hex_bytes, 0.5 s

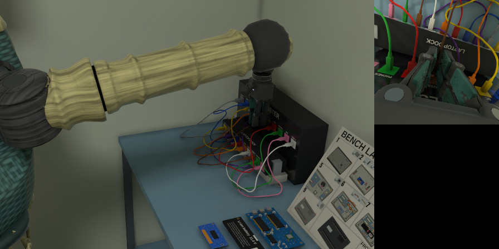R 255 706 1444, 0 100 0, -35 0 94, 12. Base. Camera 862, 1 45 89, 100 -2 0

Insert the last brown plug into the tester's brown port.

7258017F6800800800FFF800800800
